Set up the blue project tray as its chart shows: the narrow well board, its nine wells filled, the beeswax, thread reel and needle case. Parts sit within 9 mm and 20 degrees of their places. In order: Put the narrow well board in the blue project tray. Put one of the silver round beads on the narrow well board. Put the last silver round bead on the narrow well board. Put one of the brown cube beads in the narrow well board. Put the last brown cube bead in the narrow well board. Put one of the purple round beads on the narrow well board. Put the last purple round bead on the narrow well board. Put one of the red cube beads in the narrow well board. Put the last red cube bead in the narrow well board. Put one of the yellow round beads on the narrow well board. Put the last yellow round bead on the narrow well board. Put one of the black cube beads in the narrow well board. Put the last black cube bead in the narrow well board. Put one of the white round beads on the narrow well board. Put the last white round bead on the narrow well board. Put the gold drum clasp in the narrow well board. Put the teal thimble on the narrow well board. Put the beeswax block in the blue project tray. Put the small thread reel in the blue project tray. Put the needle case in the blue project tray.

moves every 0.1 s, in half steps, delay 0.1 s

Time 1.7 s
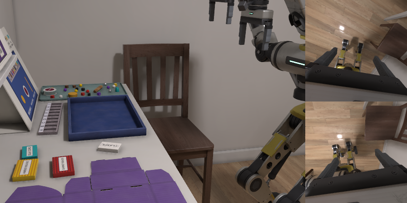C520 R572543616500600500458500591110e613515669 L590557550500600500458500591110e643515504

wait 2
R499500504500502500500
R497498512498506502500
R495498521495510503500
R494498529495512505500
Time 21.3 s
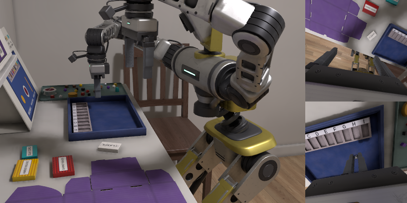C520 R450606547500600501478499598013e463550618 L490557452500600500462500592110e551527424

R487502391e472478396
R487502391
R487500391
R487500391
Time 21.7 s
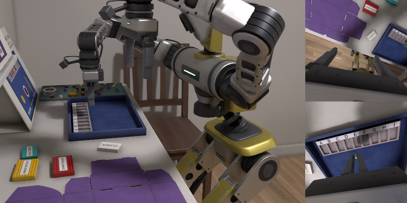C520 R447606524500600501478499598013e457546595 L490557452500600500461500592110e551527424

R486504395
R489514410
R490524432
R494530464
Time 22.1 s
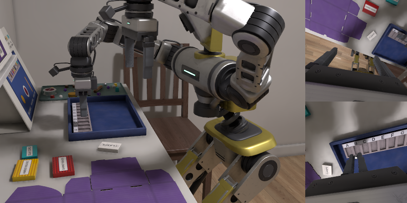C520 R445607502501600501478499598013e455548573 L490557452500600500461500592110e551527424

R497528487
R498518500e500500498
R498508500
R500502500
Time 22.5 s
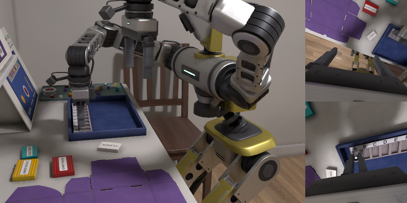C520 R445613497500600500478500598013e455550568 L490557452500600500462500592110e551527424

hold
hold
hold
R500508502
R500514502
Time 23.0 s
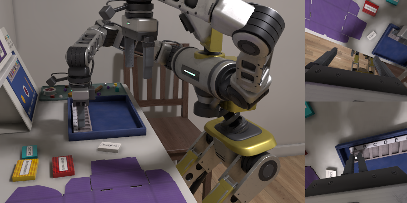C520 R445613497500600500478500598013e455550568 L490557452500600500462500592110e551527424

R500516500
R500510500500500500510
R502506500500500500507
hold
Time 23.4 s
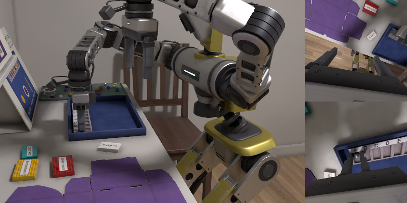C520 R445616497500600500478500598023e455551568 L490557452500600500462500592110e551527424

hold
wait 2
R500480500
R499458506500502500504
R499450531500512500500
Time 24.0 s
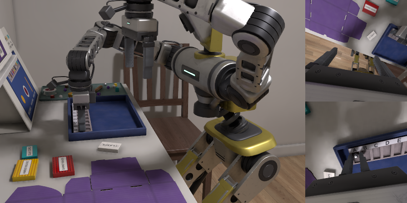C520 R445615498500600500478500598020e455551568 L490557452500600500462500592110e551527424

R500460564500522500500
R503476589500528500500
R504490601500532500500
R503498607500534500500e512490603
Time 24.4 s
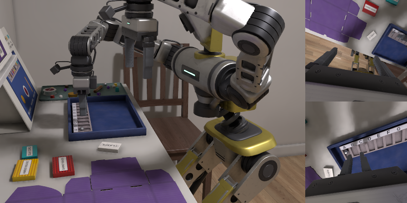C520 R445606509500600500492500600024e455546581 L490557452500600500462500592110e551527424

R501500609500534500500
R503502607502534498500
R503502607502534498500
R503500607500532498500
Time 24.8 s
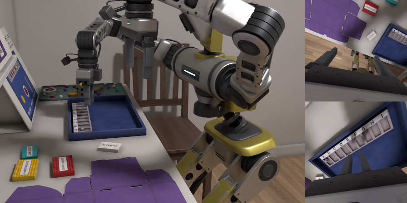C520 R446606532499600500517501599024e459546603 L490557452500600500462500592110e551528424

R503500607500532500500e542522597
R501500607502534500500e548524590
R501500607502534500500e553534587
R503500607502534498500e554544581
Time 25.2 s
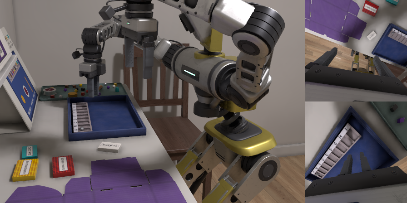C520 R446606555499600499540501592024e468550624 L490557452500600500462500592110e551528424

R503500607502534498500e557554576
R501500607502532498500e562558571
R501500609500532500500
R501500609502534500500
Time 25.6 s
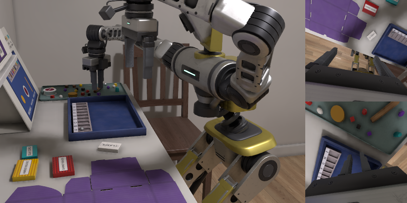C520 R447606578500600500561500579024e480562641 L490557452500600500462500592110e551527424

R501500609502534500500
R501500607502534498500
R503500607502532498500
R502500595502528500500
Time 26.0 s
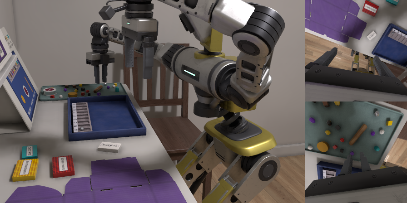C520 R447606600500600499579500561024e494576650 L490557452500600500462500592110e551527424

R500500582502526500500e540522513
R500500576502524500500e540504513
R500504576502524498500e540502513
R502510568500524500500
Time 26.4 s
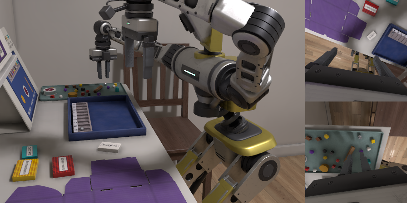C520 R448606619500600500590500545024e503582653 L490557452500600500462500592110e551527424

R501518543502518500500
R500522518502508500500
R499516504e508494502
R500508500e504492501
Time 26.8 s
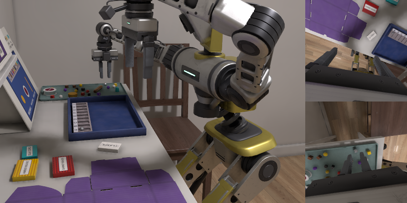C520 R448610629500600500594500533024e509584654 L490557452500600500462500592110e551528424

R500502498500500500500e500494500
Re500498500
R498500500
hold
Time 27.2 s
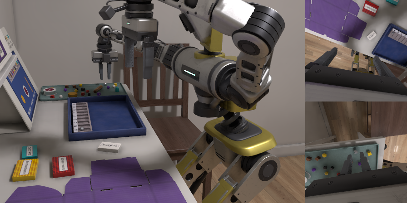C520 R448611628500600500594500533024e509583655 L490557452500600500462500592110e551527424

R500504500
R500520500
R500534500e512494503
R500532500e512492503
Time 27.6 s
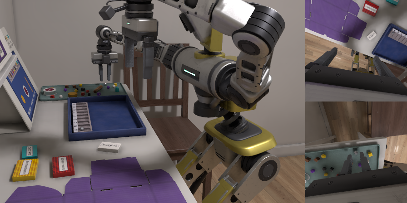C520 R448614628500600500594500533024e510583655 L490557452500600500462500592110e551527424

R500520500e508494502
R500510500
hold
hold
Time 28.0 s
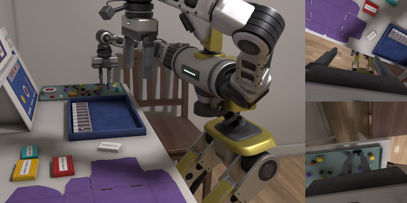C520 R448617629500600500594500533024e512581655 L490557452500600500462500592110e551527424

R500500500500500500476
hold
hold
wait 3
R500480500
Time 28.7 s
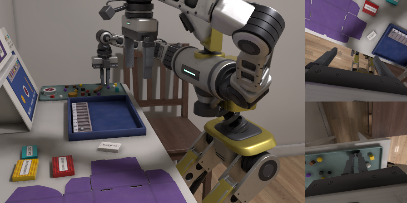C520 R448617629500600500594500533013e512581655 L490557452500600500462500592110e551527424

R501458496500498500500
R500448471500488500500
R500450445500478500500
R501468418500472500500
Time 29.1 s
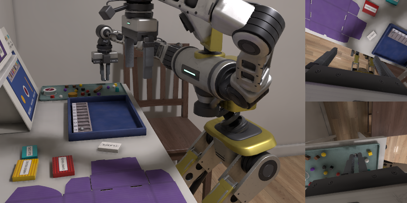C520 R448610626500600500593500536013e509580655 L490557452500600500462500592110e551527424

R501486400500468500500
R501498392500466498500
R502500390498466498500
R501500392498468500500
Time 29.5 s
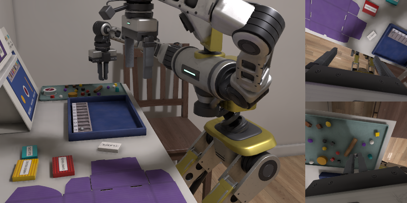C520 R448606606500600501583500556012e498576652 L490557452500600500462500592110e551527424

R501500392498468502500
R501500392498466500500
R501500392498466500500
R501500392500468500500
